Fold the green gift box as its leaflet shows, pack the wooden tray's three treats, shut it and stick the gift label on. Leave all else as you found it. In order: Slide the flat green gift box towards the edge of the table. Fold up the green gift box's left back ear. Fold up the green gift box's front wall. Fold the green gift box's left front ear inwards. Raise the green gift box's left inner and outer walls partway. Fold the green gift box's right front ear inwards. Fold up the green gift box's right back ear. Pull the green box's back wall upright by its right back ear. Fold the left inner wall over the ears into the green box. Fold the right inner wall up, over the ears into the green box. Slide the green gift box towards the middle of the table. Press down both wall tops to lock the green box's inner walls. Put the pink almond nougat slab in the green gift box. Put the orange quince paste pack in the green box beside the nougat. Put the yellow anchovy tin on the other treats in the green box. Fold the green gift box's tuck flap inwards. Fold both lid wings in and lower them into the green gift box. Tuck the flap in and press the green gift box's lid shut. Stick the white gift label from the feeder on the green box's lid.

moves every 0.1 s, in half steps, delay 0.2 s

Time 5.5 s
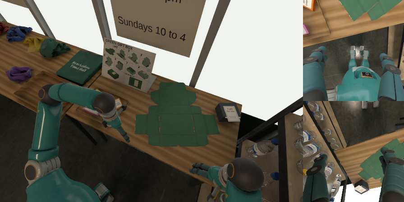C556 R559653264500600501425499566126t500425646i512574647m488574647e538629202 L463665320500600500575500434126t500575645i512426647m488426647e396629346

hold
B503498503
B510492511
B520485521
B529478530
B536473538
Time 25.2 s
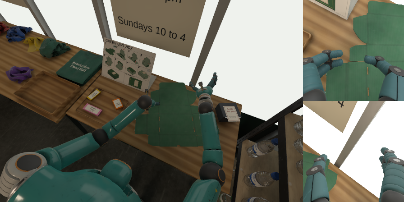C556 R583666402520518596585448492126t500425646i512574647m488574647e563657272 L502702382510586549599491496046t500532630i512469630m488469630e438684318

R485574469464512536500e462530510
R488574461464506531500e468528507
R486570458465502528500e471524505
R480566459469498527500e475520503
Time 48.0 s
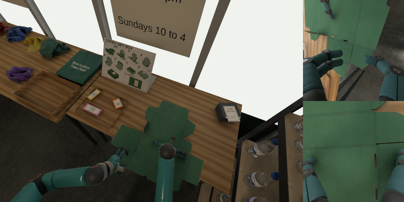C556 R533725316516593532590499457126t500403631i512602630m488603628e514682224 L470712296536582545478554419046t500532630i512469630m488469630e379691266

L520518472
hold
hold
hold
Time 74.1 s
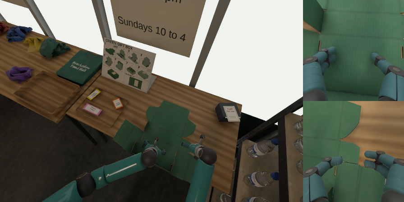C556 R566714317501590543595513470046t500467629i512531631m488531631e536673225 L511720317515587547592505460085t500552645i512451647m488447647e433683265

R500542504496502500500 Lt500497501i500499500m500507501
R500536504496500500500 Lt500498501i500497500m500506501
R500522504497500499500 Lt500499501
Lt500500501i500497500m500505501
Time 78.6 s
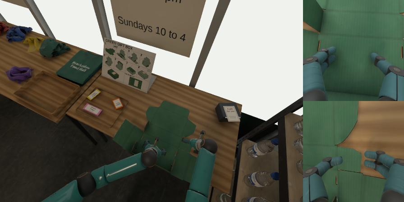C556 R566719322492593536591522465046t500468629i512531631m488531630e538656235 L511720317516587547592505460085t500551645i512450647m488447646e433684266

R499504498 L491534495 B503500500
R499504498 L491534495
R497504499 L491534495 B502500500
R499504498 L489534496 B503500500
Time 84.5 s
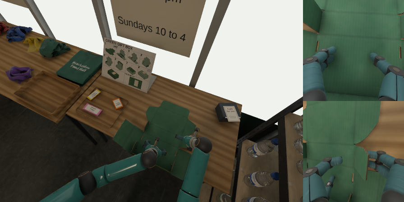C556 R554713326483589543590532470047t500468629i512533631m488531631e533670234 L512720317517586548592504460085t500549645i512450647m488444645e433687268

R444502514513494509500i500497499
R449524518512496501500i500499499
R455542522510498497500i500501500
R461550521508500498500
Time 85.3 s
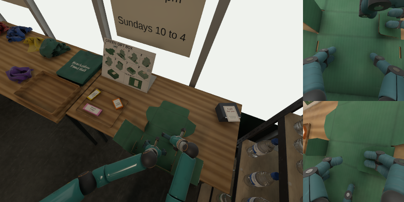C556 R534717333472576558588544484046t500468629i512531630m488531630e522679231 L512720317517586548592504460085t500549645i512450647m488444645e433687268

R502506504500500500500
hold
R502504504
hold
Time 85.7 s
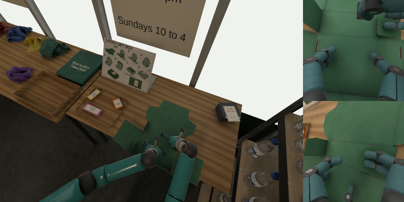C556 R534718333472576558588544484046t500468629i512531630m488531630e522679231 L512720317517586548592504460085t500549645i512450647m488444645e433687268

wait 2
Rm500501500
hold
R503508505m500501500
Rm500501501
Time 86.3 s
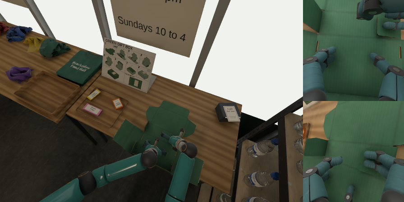C556 R534718333472576558588544485046t500468629i512531630m488531630e522679231 L512720317517586548592504460085t500549645i512450647m488444645e433687268

R504506505
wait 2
Rm500502501
R505500502498502496500t500504500i500495500m500496500
R513492500495504494500
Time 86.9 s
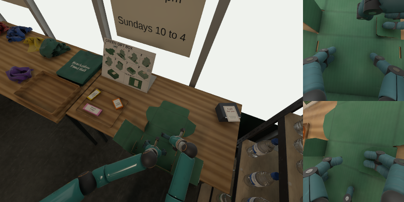C556 R534718333472576558588544484045t500468629i512531630m488530630e522679231 L512720317517586548592504460085t500549645i512450647m488444645e433687268

R517486498493506490500t500506500m500495500
R520486499492506488500t500505500i500495500m500495500
R518492500490506489500m500495500
R520494499490506489500t500503500i500496500m500495500
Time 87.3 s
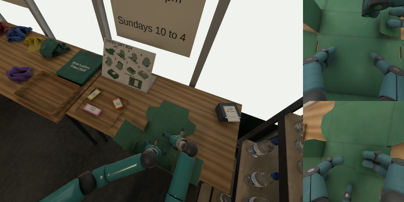C556 R536716333477579557590540481037t500472629i512526630m488526630e522679231 L512720317517586548592504460085t500549645i512450647m488444645e433687268

R520498499490506489500i500495500m500496500
R522500500490508489500t500503500m500496500
R522500500490508489500t500503500i500496501m500496501
R521500501490506489500t500504500i500496501m500496501
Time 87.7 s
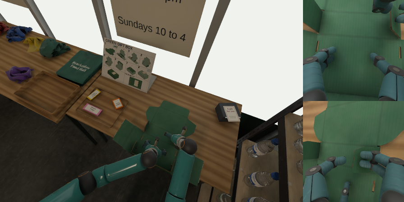C556 R540714332486584552592530474028t500476629i512521630m488520630e523677233 L512720317517586548592504460085t500549645i512450647m488444645e433687268

R521504501488504490500t500504500i500495500m500496500
R521506498489506492500t500504500i500495500m500495500
R521504498489506492500t500504500i500495500m500495500
R521504498487506491500t500504500i500495500m500495500
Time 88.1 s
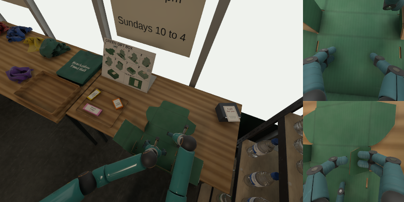C556 R544714331496589546592521468019t500480630i512516631m488516631e524673234 L512720317517586548592504460085t500549645i512450647m488444645e433687268

R524504499487506491500t500504500i500495500m500501500
R524506499488506493500t500504500i500495500
R526508498488506493500t500505500i500495500
R528506498488506493500t500505500i500495500
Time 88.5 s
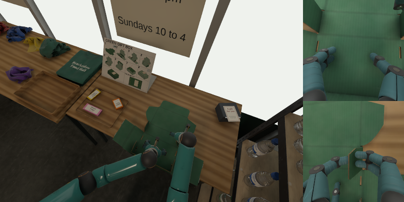C556 R549714330503592538592512462009t500484630i512511631m488511631e526669237 L512720317517586548592504460085t500549645i512450647m488444645e433687268

R523506498490504494500t500505500
Rt500501498i500498498m500498499
R501500497t500505495i500495496m500494497
R494492487t500509493i500491494m500491496
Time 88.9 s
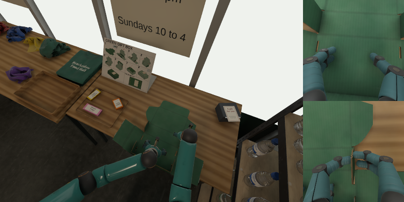C556 R554714328510595530591504458003t500489630i512506631m488514631e528663240 L512720317517586548592504460085t500549645i512450647m488444645e433687268

R488486479505498497500t500511493i500490494m500491496
R486486476511498495500t500511493i500489494
R488492475518498491500t500511493i500488494m500495498
R486496476526498490500
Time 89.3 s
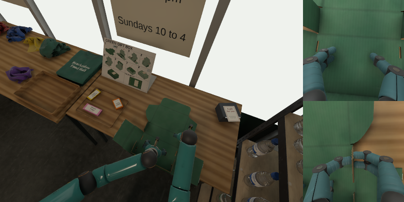C556 R553712326511594532591503458000t500491629i512506630m488507627e526669237 L512720317517586548592504460085t500549645i512450647m488444645e433687268

R485502474531498487500t500512492i500487494
R485506474533498486500m500495497
R484510472531498485500e472572425
R482514469531498485500e472566420
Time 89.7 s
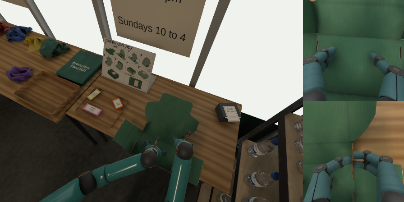C556 R551710321519585549591503459000t500491629i512506630m488506628e521686225 L512720317517586548592504460085t500549645i512450647m488444645e433687268

R481518465522498489500e472552429
R481522465e479532452
R482526469494498501500
R484530472488498503500
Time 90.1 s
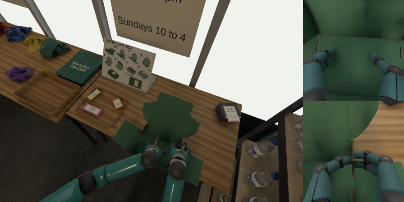C556 R548709314527570566592502460000t500491630i512506630m488506629e515698210 L512720317517586548592504460085t500549645i512450647m488444645e433687268

R486534476488498503500
R489536481488498503500m500494496
R491534487490498503500 L495522504
L497498504
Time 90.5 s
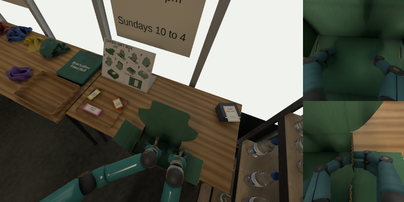C556 R545713308527572564592501461000t500491629i512506630m488507629e512701205 L512720317517586548592504460085t500549645i512450647m488444645e433687267

Rt500511493m500493495 L497474504
L501450502
L502452499t500501500i500499500m500501500
L501478497
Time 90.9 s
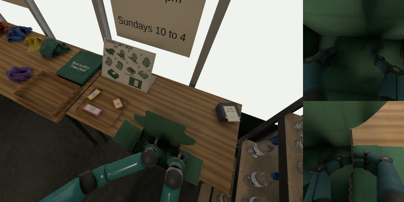C556 R544716306526575561592500461000t500492629i512506631m488507629e512703204 L512718317516587547592505460084t500551646i512450647m488448646e433687268

hold
hold
hold
hold
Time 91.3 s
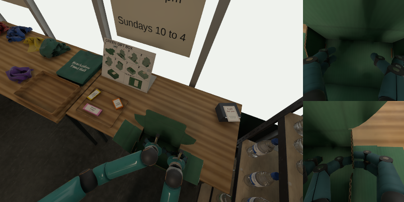C556 R544715306526575561592500461000t500492629i512506631m488507629e512702204 L512712317516587547592505460085t500552646i512450647m488449646e434685269

Rt500510494m500492494
L499508498
hold
hold
hold
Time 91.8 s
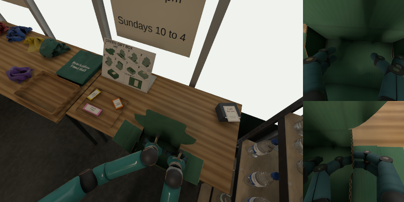C556 R544715306526575561592500461000t500492629i512506631m488507629e512702204 L512712317516587547592505460085t500552646i512449647m488449646e434685269

L480466501502504490500t500492498i500508498m500509497e470508512
L462428503505510482500t500488493i500512493m500513492e445514520
L450424511507512479500t500489492i500513490m500513490e438514519
L450436520506510481500t500493492i500506493m500506493
L443448534505506487500t500496496i500500501m500500501
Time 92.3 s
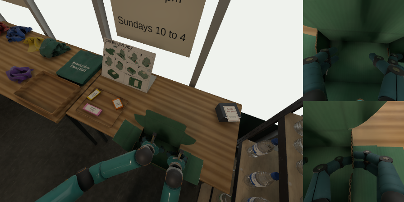C556 R544716306526575561592500461000t500492629i512506631m488507629e512702204 L508704317523584548590499457070t500544643i512457644m488458643e428686271

L439458548501504493500t500493499i500503501m500503501
L432466556500504496500t500499498i500502497m500501498
L427474560500504496500t500498502i500503498m500503498e440492523
Rt500509495m500492493 L423488557500504496500t500493500i500507497m500507497e435496516
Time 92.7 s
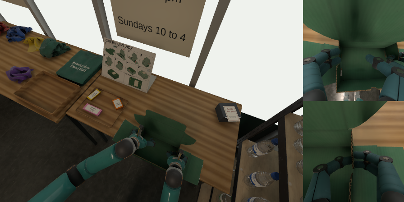C556 R544716306526575561592500461000t500492629i512506631m488507629e512702204 L496691324535579550587491452055t500536636i512463640m488464639e417687275

L422496554500502496500t500502499i500499499m500499499e437500508
L418502547499502498500t500500498i500501499m500501499e436502502
L414504542499502498500t500506498i500496499m500495500e435502499
L412506539499502498500m500497500e435502494
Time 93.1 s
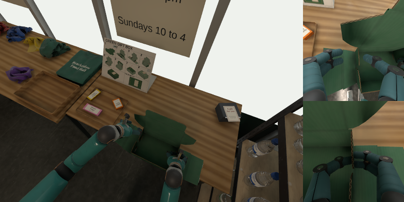C556 R544716306526575561592500461000t500491629i512506631m488507628e512702204 L480687336539578549586488450045t500531636i512468636m488469636e404686279

L414512538499502498500t500503500e437502490
L416528539e441504484
L419546540e445508478
L437558531
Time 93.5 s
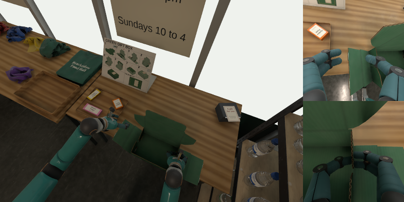C556 R544716306526575561592500461000t500491629i512506631m488507628e512702204 L461688344542577548584486448054t500537634i512465635m488465635e390686278

L458568523499502498500
L476584514498502496500
L487590509498502496500
L495560503
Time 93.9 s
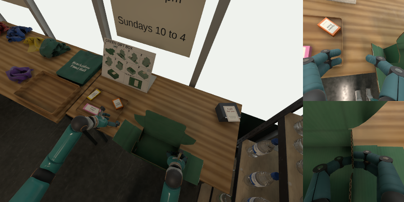C556 R544716306526575561592500461000t500491629i512506631m488507628e512702204 L447700351543577547584485448055t500537635i512465635m488465635e380689272

Rt500509496m500491493 L498522501
hold
hold
hold
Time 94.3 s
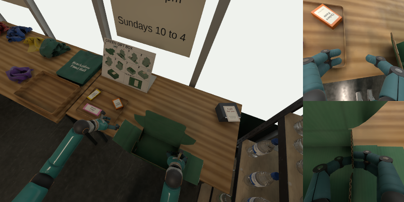C556 R544716306526575561592500461000t500491629i512506631m488506628e512702204 L445712352545577546583484447055t500537635i512464635m488465635e379693268

hold
L501498502
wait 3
L524502490497504495500
L548502481495510489500
